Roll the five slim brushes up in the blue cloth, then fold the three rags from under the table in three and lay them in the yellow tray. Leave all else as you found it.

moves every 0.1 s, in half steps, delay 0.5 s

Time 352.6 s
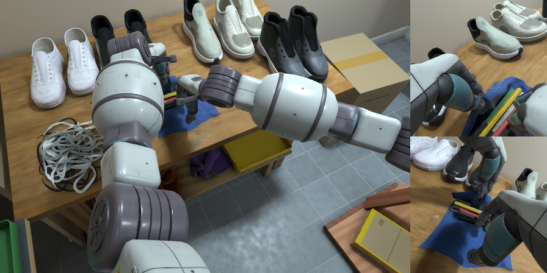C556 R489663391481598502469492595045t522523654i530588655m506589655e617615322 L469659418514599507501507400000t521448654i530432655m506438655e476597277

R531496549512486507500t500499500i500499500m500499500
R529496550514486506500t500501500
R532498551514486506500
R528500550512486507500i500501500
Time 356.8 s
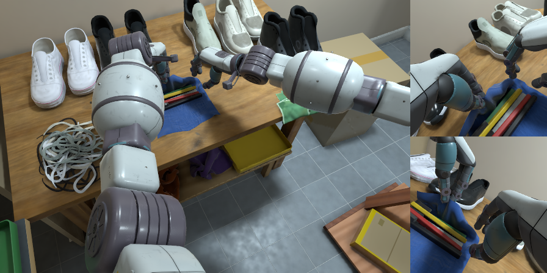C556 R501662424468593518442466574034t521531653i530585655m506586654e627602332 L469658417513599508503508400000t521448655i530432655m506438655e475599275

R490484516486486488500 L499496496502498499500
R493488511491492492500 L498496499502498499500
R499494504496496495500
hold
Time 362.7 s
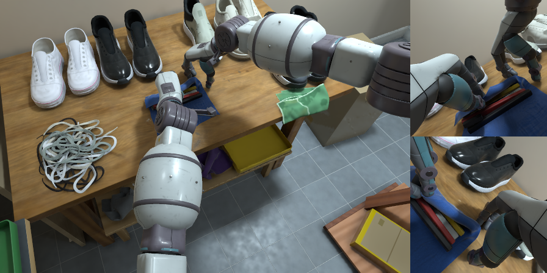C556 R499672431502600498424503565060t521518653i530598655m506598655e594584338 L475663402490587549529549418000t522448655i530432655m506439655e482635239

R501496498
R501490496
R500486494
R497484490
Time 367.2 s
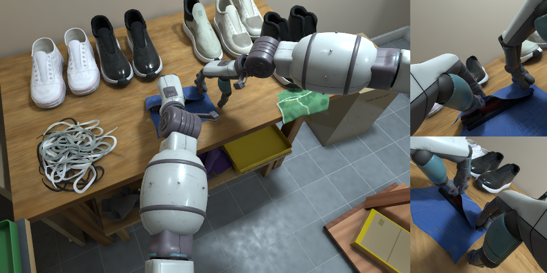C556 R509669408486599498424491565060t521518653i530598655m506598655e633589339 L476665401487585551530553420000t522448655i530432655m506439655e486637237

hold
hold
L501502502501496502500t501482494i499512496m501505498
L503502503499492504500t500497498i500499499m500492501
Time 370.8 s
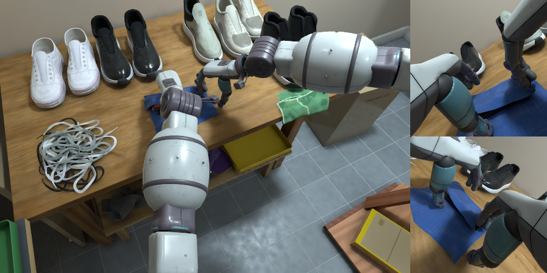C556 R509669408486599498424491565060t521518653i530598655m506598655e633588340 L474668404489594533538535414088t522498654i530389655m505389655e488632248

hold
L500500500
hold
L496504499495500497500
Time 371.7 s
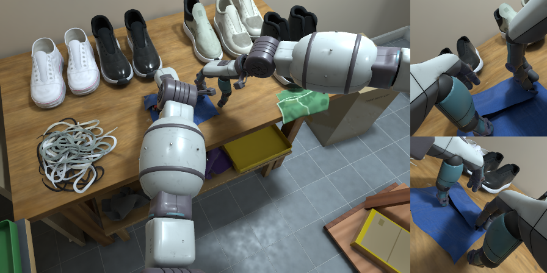C556 R509669408486599498424491565060t521518653i530598655m506598655e633588340 L474669406492596526539527412087t522496654i530389655m505389655e487628253

L496508501480498496500
L498504501487498498500
L500502500494498500500t500498500i500503500m500501500
Lt500493500i500506500m500503499
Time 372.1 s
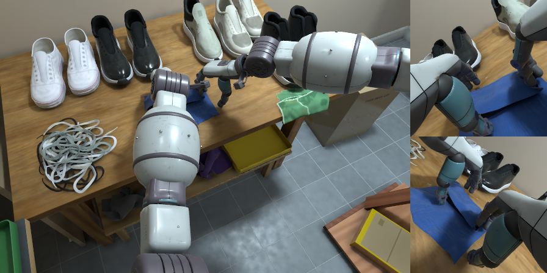C556 R509669408486599498424491565060t521518653i530598655m506598655e633588340 L471672406498599511540511409087t522496654i530389655m505389655e486622260

Lt500487500i500509500m500505499
Lt499502499i500497500m500499500
Lt500501500i500502500m500502501
Lt500497500i500506500m500505501
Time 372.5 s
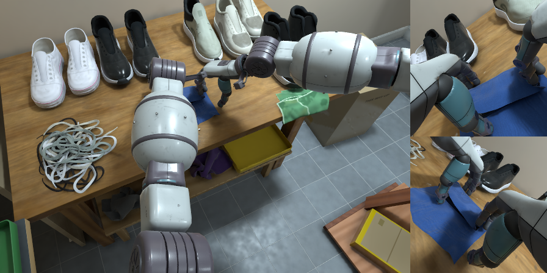C556 R509669408486599498424491565060t521518653i530598655m506598655e633588340 L471673405500600501541501409086t522496654i530389655m505389655e486617265

Lt500491500i500509500m500507500
Lt500502500i500500499m500501500
Lt500503500i500500499m500502500
Li500503500m500505500
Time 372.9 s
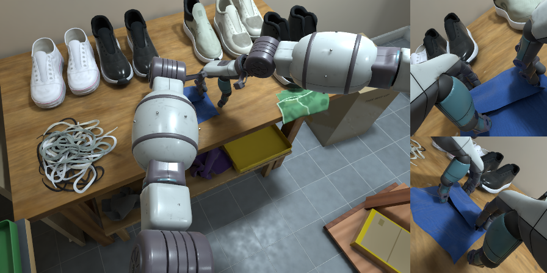C556 R509669408486599498424491565060t521518653i530598655m506598655e633588340 L471673405499600501542501409079t521491653i530393655m506391654e487617266

Lt500502500i500508501m500509500
Li500510501m500511500
Li500510500m500512499
Lt500501500i500506500m500506500
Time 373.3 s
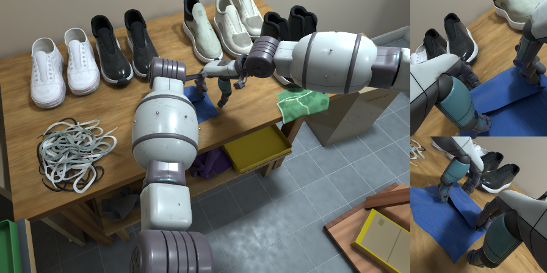C556 R509669408486599498424491565060t521518653i530598655m506598655e633588340 L471673405499600501542501409072t521489654i530398654m506395655e487617266

Lt500501500i500506500m500506500
Lt500496500i500503499m500501500
Lt500490500i500506499m500502499
Lt500486499i500508498m500503498
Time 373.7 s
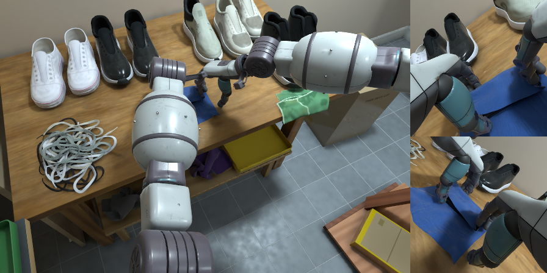C556 R509669408486599498424491565060t521518653i530598655m506598655e633588340 L471673405499600501542501409065t521493654i530407655m506407655e487617266

Lt500487500
L500502500t501487500m500504499
Lt501486500i500509499m500505499
hold
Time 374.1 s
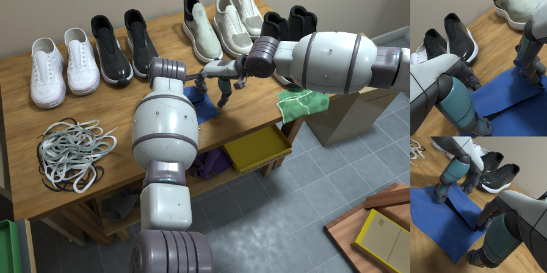C556 R509669408486599498424491565060t521518653i530598655m506598655e633588340 L471673405499600501542501409064t521494653i530409655m506409655e487617266

hold
hold
hold
hold
hold
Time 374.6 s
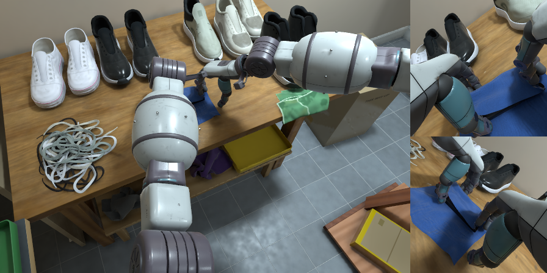C556 R509669408486599498424491565060t521518653i530598655m506598655e633588340 L471673405499600501542501409063t521493653i530410655m505409654e487617266

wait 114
L500498500505500503500
L499492498512500505500
L501490498517500507500
L501488498521500508500
L503490497522500510500
L503492495522500510500t500487500i499507499m501506499
L503492495522500510500t500493500i500504500m500506500
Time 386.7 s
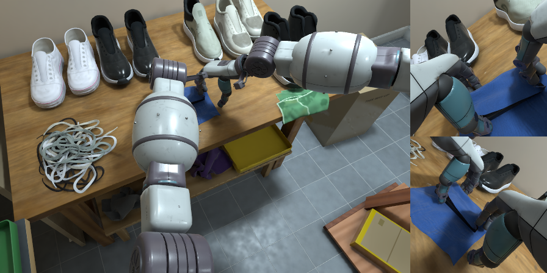C556 R509669408486599498424491565060t521518653i530598655m506598655e633588340 L471672405498600505542505409063t521493653i530410655m505409654e486619263

L501494496522500510500t500496500
L503492497522500510500t500496499i500504500m500505500
L503492497520500511500t500496499i500504500m500505500
L501496496512500507500t500496500i500504500m500505500
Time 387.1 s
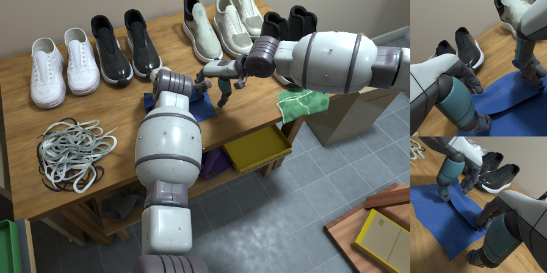C556 R509669408486599498424491565060t521518653i530598655m506598655e633588340 L471670405492598518541520411048t522483653i530418654m506412654e486624257

L499500498t499494501i500490501m500493501
hold
Lt499496500
hold
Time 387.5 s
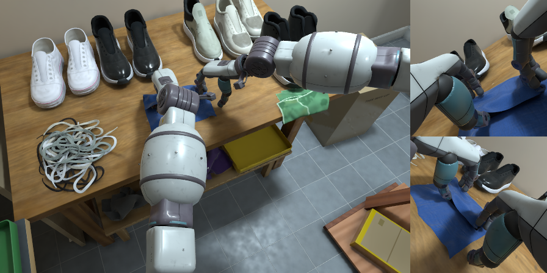C556 R509669408486599498424491565060t521518653i530598655m506598655e633588340 L471668405485593533539536415036t522478653i530422654m506419654e487630250

Lt500498500
Lt500499500
R500492500t500505500i500496500m500496500 L504500499504504501500
R501478502501500502500t500506500i500495500m500495500 L511500497513512502500
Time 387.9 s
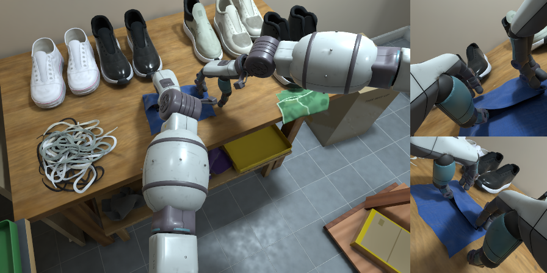C556 R509669408486599498424491565060t521518653i530598655m506598655e633588340 L471667405483592537538540417037t521472654i530415655m506414655e488632247

R501474502506502507500t500506500i500495500m500495500 L515502495518516505500
R495484497513504515500t500504500i500495500m500495500 L518500497519514509500t500501500
R491496492519504521500t500504500i500495500m500495500 L516500499522510510500
R489500491520502523500i500496500 L513498502524508510500
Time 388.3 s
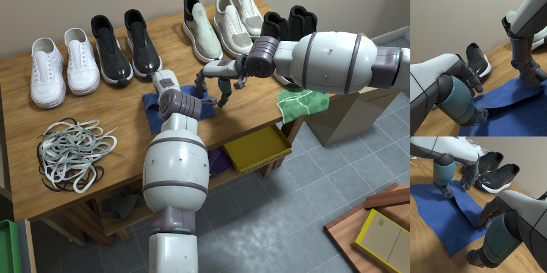C556 R509669408486599498424491565060t521518653i530598655m506598655e633588340 L471667405483591537538541417037t521471653i530413655m506413655e488632247

R486498489520502525500m500499500 L508498506521506508500
R484498490522504525500t500506499i500495499m500498499 L502496508516504506500
R489502491519504521500t500501500i500499500m500499500 L499500504511502503500
R491502492513504517500i500501500 L499498502509500502500
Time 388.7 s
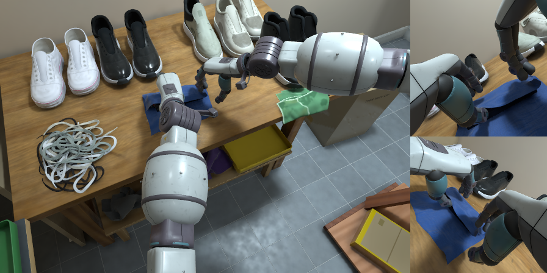C556 R508665408480598504426482565047t521524653i530591655m506591655e637589339 L474667405483585550528553420037t521471653i530413655m506413655e487635242

R495500497509502510500
R498502499 L498500501502498501500
hold
hold
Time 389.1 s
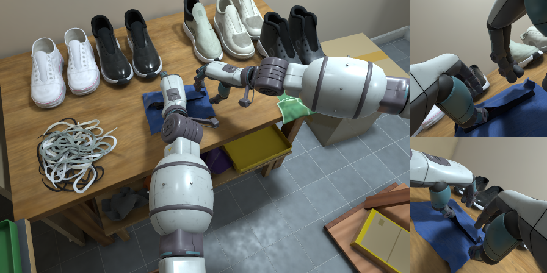C556 R504664406463590520433458562037t522529653i530586654m506588654e643605329 L475666406482576562522565427038t521471653i530413655m506413655e494639239

L500502500
hold
hold
L500500500493500498500
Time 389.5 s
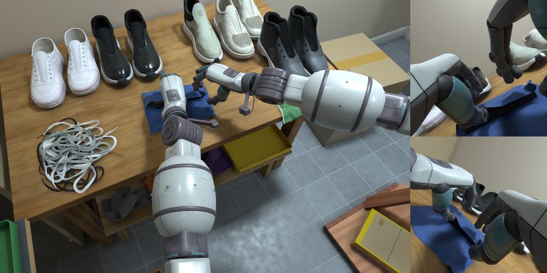C556 R504664406459588524436453561040t521528653i530588655m506588654e643610325 L475665407481574564522567429038t521471653i530413655m506413655e496640238

L502502499484498494500e455480509
L502502499479496492500
L502506499477496492500
L502508501477498492500
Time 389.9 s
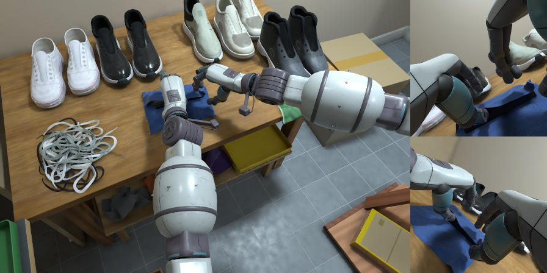C556 R504664406459588524436453561040t521528653i530588655m506588654e643610325 L475666407481574564522567429038t521471653i530413655m506413655e497640239

L501506502475498493500
R500500500 L501506502474500491500
L501506502476500490500
L499508502476500490500
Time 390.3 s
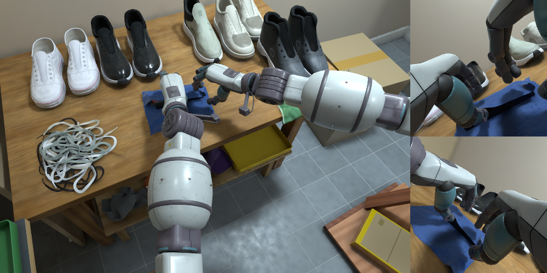C556 R504664406459588524436453561040t521528653i530588655m506588654e643610325 L476667406483583553526556421038t521471653i530413655m506413655e489636241

L499508502477500492500
L499504504477500492500e484466538
L499508504477500492500
L499504504483500493500
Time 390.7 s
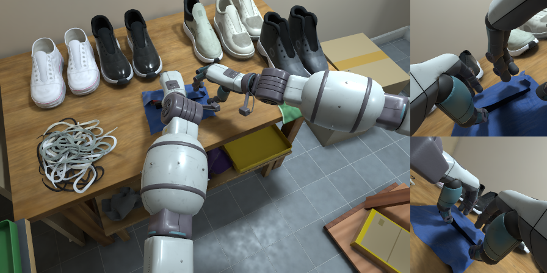C556 R504664406459588524436453561040t521528653i530588655m506588654e643610325 L476668406487591539529541414038t521471653i530413655m506413655e485632246

L501504502i500499500
L500502500
hold
hold
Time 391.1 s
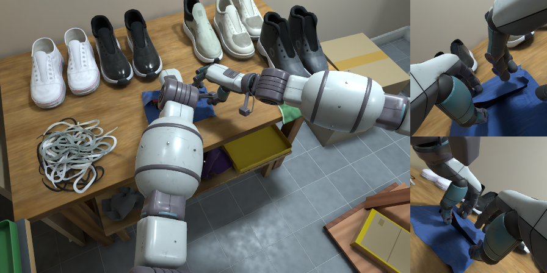C556 R504664406459588524436453561040t521528653i530588655m506588654e643610325 L476670406492597523531525408038t521471653i530413655m506413655e482626253

hold
hold
L498500501
hold
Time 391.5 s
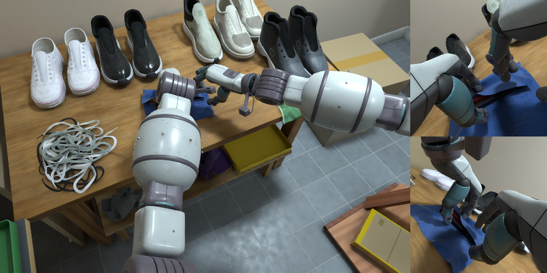C556 R504664406459588524436453561040t521528653i530588655m506588654e643610325 L476671406494598518532519407038t521471653i530413655m506413655e482623256

hold
hold
L501500498t500497500i500503500m500503500
L501500498502500501500t500494500i500506500m500505500
L501500496505500503500m500506500
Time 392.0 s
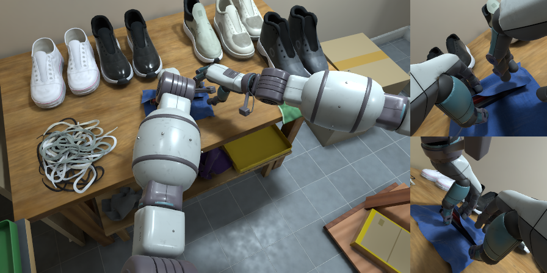C556 R504664406459588524436453561040t521528653i530588655m506588654e643610325 L476671406494598518532519407038t521471653i530413655m506413655e482623256

L502498493507500504500t500495500i500506500m500506500
L504496493514500504500t500496500i500506500m500506500
L503496491521500506500t500496500i500506500m500506500
L501494489526500509500t500495500i500506500m500506500
L502492491526500511500t500495500i500506500m500506500
L502490493521500508500t500495500i500506500m500506500
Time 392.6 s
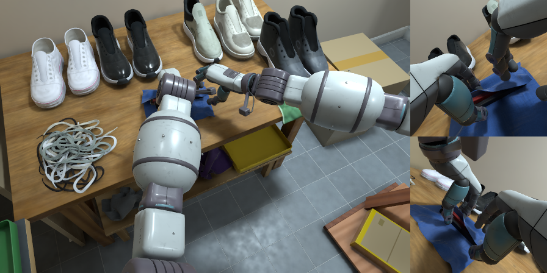C556 R504664406459588524436453561040t521528653i530588655m506588654e643610325 L476671405493598520531522408028t521466653i530418655m506418655e481624254

L503490497514500504500t500495500i500507500m500506500
L500492500502500499500t500495499i500507499m500506499
L497492505491500497500t500500499i500508499m500507499
L495492506486500496500i500507499m500507499
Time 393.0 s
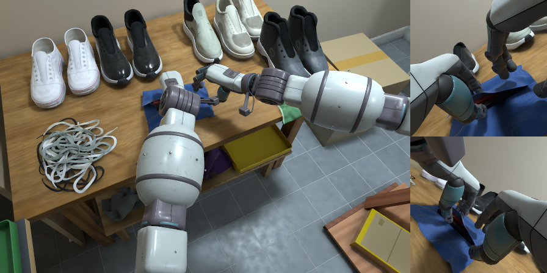C556 R504664406459588524436453561040t521528653i530588655m506588654e643610325 L477670404489594533530535411017t521462653i530424655m506424655e482629248

L497494505486500494500i500505499m500506499
L499496502491500497500t500498500i500501499m500501499
Lt500492498i500503498m500501498
L500500500t501487496i499506497m500502498
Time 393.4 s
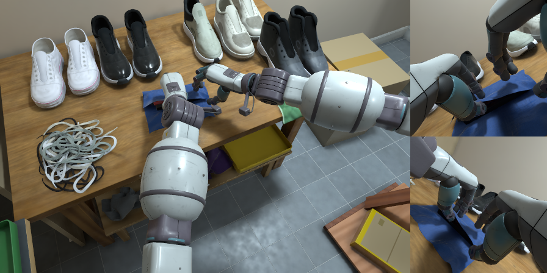C556 R504664406459588524436453561040t521528653i530588655m506588654e643610325 L477667404486590542529544415006t522457654i530431655m506431656e484633243

Lt501487496i499508497m501503498
hold
hold
hold
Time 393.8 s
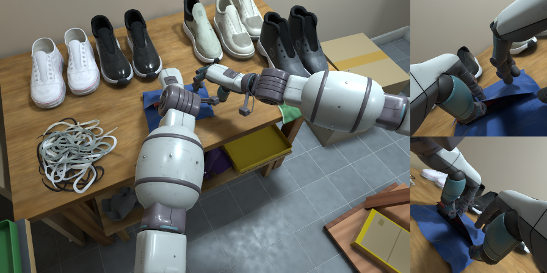C556 R504664406459588524436453561040t521528653i530588655m506588654e643610325 L476666404489593534530536412000t522458653i530439654m506437654e481629248

hold
hold
L498496501499504498500
L498492501501510496500
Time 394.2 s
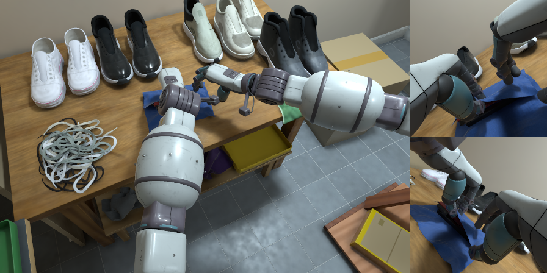C556 R504664406459588524436453561040t521528653i530588655m506588654e643610325 L476666404489594533530535411000t521454652i529438654m506438653e481629248

L494488500500514492500
L491486498499518490500
L490482501499520490500
L491484498497520490500
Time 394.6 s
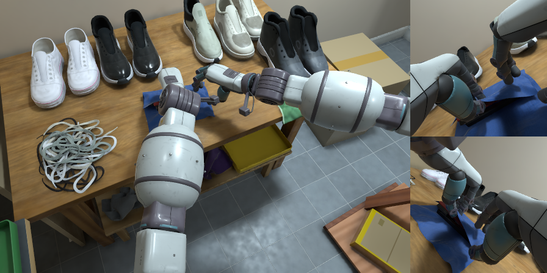C556 R504664406459588524436453561040t521528653i530588655m506588654e643610325 L476666404489594533530535411000t521454652i529438654m507438653e481628248

L494484500499520490500e449462503
L494484500499520490500e453462504
L492486500499516490500
L496492499498510492500
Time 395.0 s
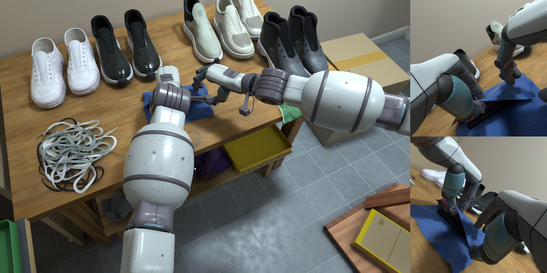C556 R504664406459588524436453561040t521528653i530588655m506588654e643610325 L476664405496594534523534409000t521454652i529438654m507438653e475626247

L498496499499506496500
hold
hold
hold
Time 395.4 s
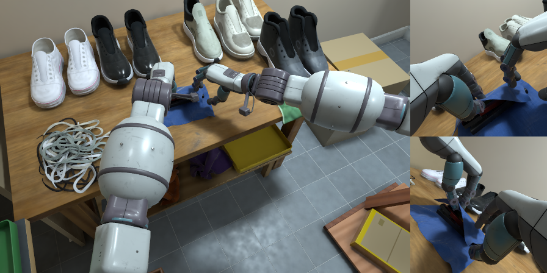C556 R504664406459588524436453561040t521528653i530588655m506588654e643610325 L475660405507594533512532406000t521454652i529438654m507439652e466618248

hold
hold
hold
L497496505
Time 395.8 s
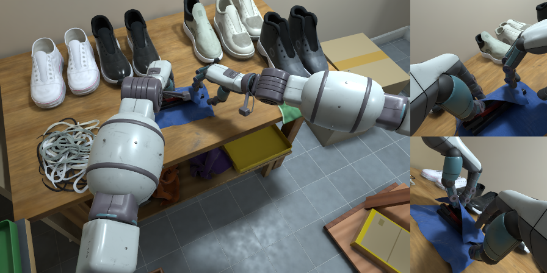C556 R504664406459588524436453561040t521528653i530588655m506588654e643610325 L474659404511594531508531405000t521454652i529438654m507439652e463616248

L495492512498500501500
L493488517496500499500
L491486519496500499500
L490486522494500500500
L490488522494500500500
L488488524494500500500
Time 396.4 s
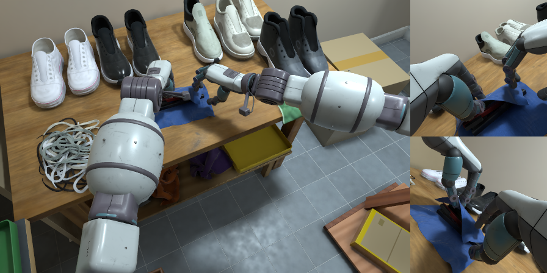C556 R504664406459588524436453561040t521528653i530588655m506588654e643610325 L474659405511594531508531405000t521454652i529438654m507439652e463616249

L488494524494500500500
L489494526494500500500
L491496526494500500500
L491498526492500500500
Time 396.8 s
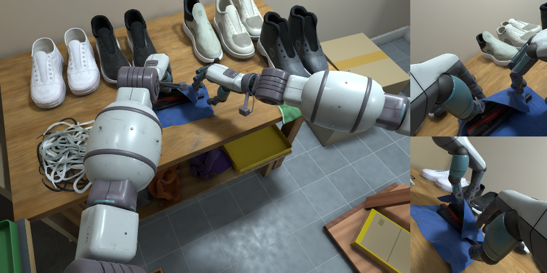C556 R504664406459588524436453561040t521528653i530588655m506588654e643610325 L472656409512595527508527404000t521454652i529438654m507439652e464610256

L489500526492498500500
L489502526494498500500
L488502524494500500500
L491500519494500500500
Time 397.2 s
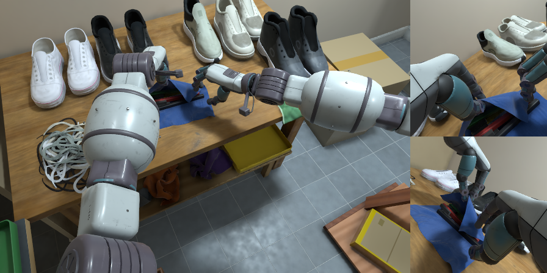C556 R504664406459588524436453561040t521528653i530588655m506588654e643610325 L470655414512597523508522403000t521454652i529438654m507439652e466605264

L494498514
L498500507498500501500
hold
hold
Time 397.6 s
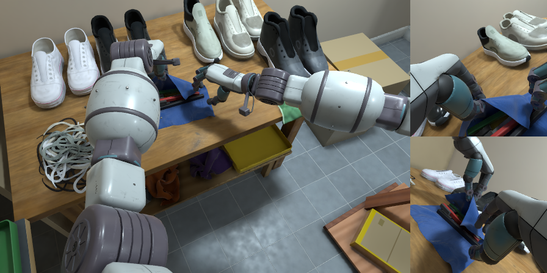C556 R504664406459588524436453561040t521528653i530588655m506588654e643610325 L468655420513598517508517402000t521454652i529438654m507439652e471598272

hold
hold
hold
hold
